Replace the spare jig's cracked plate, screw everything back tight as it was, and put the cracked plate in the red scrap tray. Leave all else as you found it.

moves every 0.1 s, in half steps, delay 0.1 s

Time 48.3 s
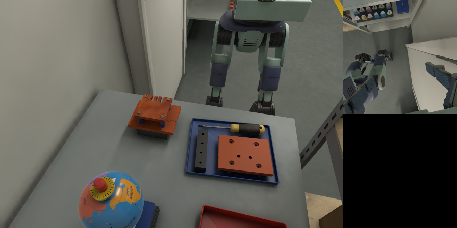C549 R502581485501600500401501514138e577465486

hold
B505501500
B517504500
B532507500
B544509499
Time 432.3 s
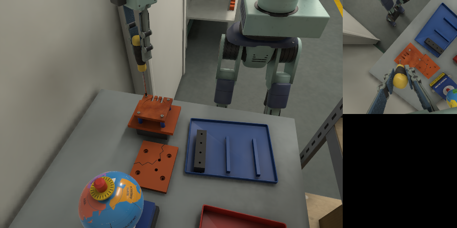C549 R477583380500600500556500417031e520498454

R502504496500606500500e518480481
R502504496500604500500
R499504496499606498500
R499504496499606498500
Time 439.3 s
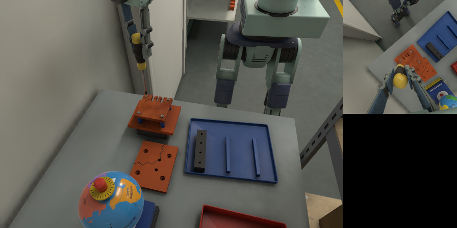C549 R477582380500600500579500439031e519499455

R500510500500508500500
R502506499498544501500
R503504498500584500500e513484490
R502504496500600500500
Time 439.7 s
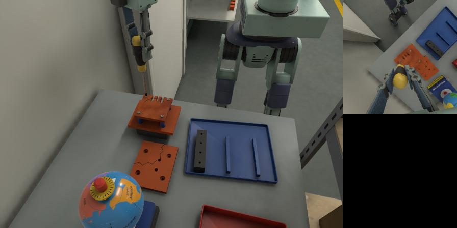C549 R477583380500600500562500422031e520497454

R502504496499602498500
R500504497499606498500
R501504494500606500500
R501504494500606500500e518486478
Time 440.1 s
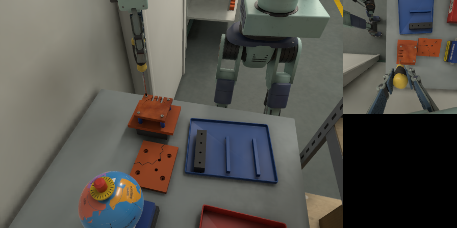C549 R477583379500600500489500401031e525492449

R499504496500604500500
R498504497499606498500
R498504497499608498500
R498504497500606500500
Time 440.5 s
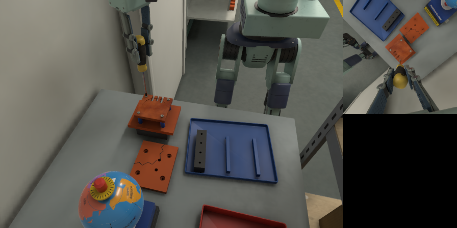C549 R477583378500600500421500439031e529490445

R498504497500606500500e512490480
R496504498499608498500
R494504499499606498500
R497504500500604500500
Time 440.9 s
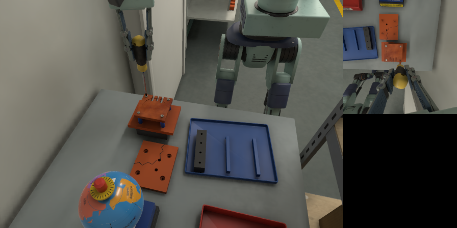C549 R476583378500600500401500514031e532487440

R497504500500606500500
R497504502497606500500
R497504502497604500500e512494486
R498504501500606500500
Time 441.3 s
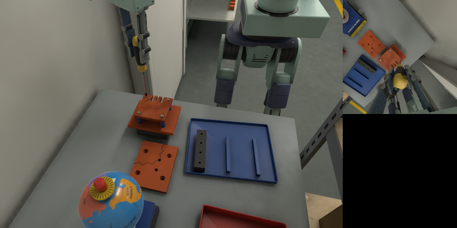C549 R475583378500600500441500580031e535486436

R498504501500606500500
R500504503497608500500
R501504504497604500500
R501504502500566500500
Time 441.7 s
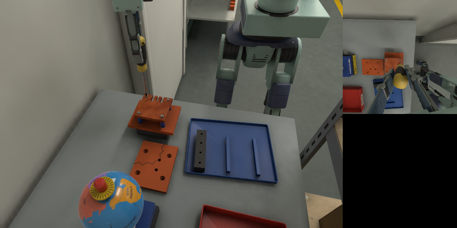C549 R475583379500600500515500599031e539484432

R500504497500524500500
hold
hold
R500496500500496500500e496500508
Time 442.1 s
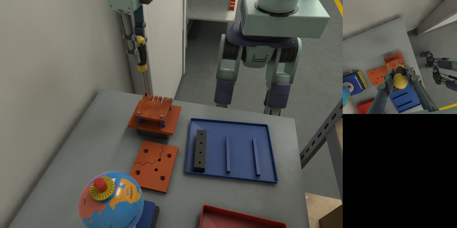C549 R475583379500600500532500595031e539484431

R500488497500486500500
R502480496500476500500
R507476489500466500500
R516478475500446500500
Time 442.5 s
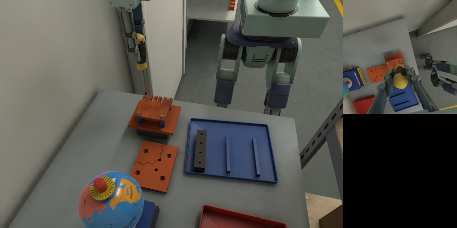C549 R475580379500600500519500598031e539484433

R526480459500426500500
R532486447500418500500
R534492443500416500500
R535500441500414500500e487514487
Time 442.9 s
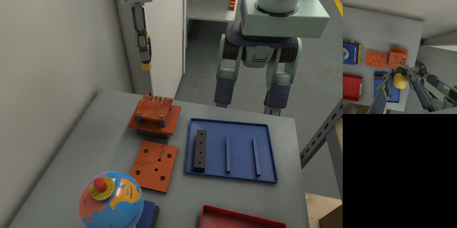C549 R481577369500600500464500593031e539485431

R535504444500414500500e486516488
R528510455500422500500e487516487
R521512465500434500500e489514489
R514516479500454500500e489510493
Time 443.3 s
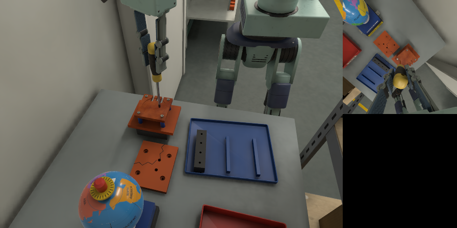C549 R488578358500600500417500555031e536488428

R505516491500474500500e492506499
hold
R500502500500498500500
hold
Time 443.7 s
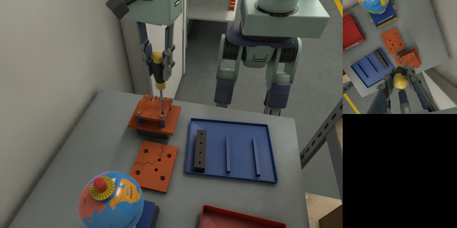C549 R489580356500600500408500540031e535489427

hold
R497504502
R495508504
R497510502
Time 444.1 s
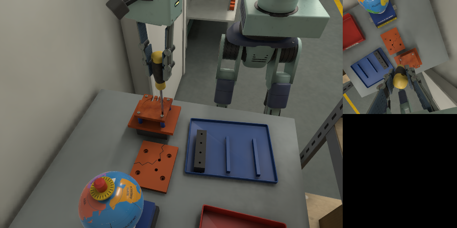C549 R489581356500600500408500540031e535489427

R498512501500506500500
R498508501500544500500
R497504502500586500500
R497504502500606500500
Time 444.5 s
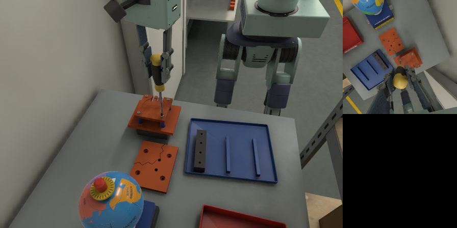C549 R488582357500600500420500560031e536488426

R497504502500608500500
R498504504500608500500e516496488
R498504504500610500500
R499504506500608500500
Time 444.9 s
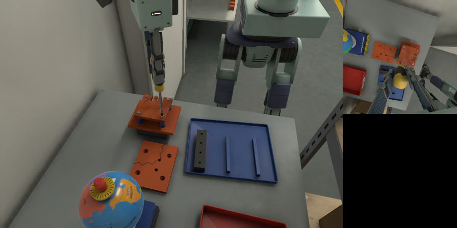C549 R488582357500600500488500599031e540487423

R501506504500612500500
R501506504500610500500
R502506503500608500500
R502506503501608502500e518494488
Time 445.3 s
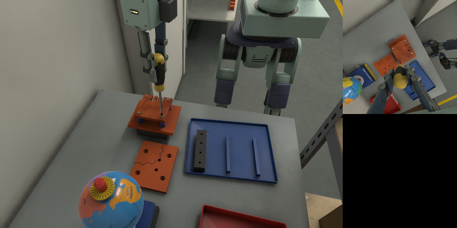C549 R488582358501600499565500576031e545486420

R504506502501610502500
R504506502500608500500
R504506502500608500500
R506506501500610500500
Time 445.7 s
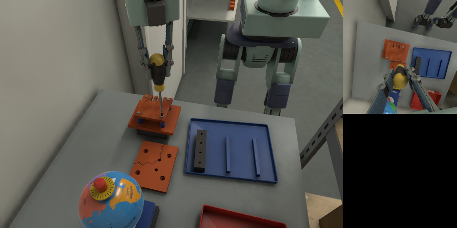C549 R488583359501600499600499503031e549485417

R504504499500602500500
R502496499
R500490500503500500500
R498488501501448502500e489498511
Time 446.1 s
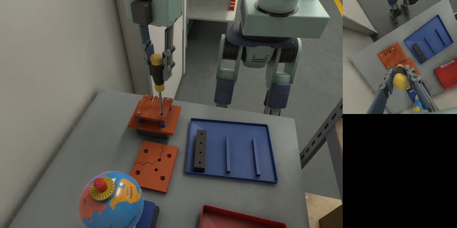C549 R489582359500600500588500452031e551484415

R496494501501410502500e482500519
R494500499500394500500
R496502498502390499500
R496500498500390500500
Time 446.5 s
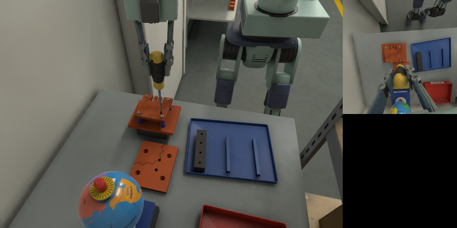C549 R488581359500600500599500517031e547485418

R496498498500390500500
R498498497500390500500e478504517
R498498494500390500500
R499500496501390502500
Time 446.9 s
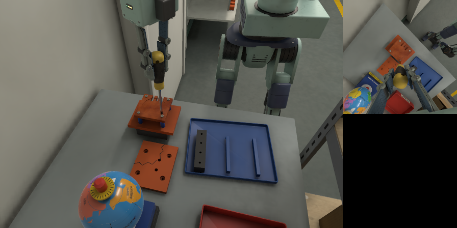C549 R488581358500600500553500585031e543486421

R499500496501392502500
R502500496500390500500
R502500496502390499500e475510517
R502500496501388502500
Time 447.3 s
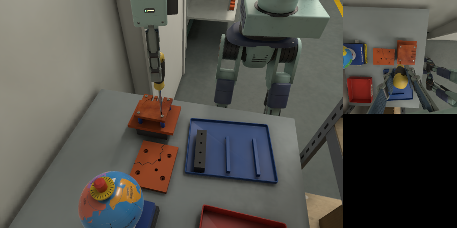C549 R488581357500600500473500596031e539487424

R502500496500390500500
R505500496500392500500
R503500498501392502500
R506500501501392502500e480510516
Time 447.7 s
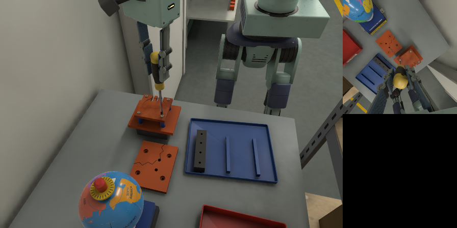C549 R488581356500600500410500544031e535489427

R506500501502392499500
R504500502502390499500
R504498502500390500500
R505500503501392502500e479510522
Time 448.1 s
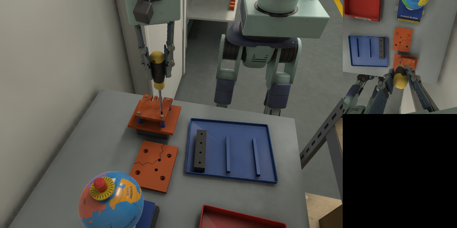C549 R489581356501600500407501463031e531491431

R505500503501392502500
R502500503500392500500
R501500504500390500500
R499500506501392502500e476518519
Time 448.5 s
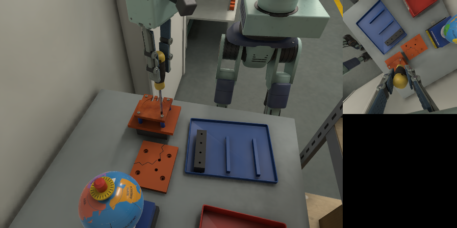C549 R490581357500600500465500406031e527494435

R501500504501390502500
R499500506502390499500
R497500505502390499500
R495500504500390500500e475526517
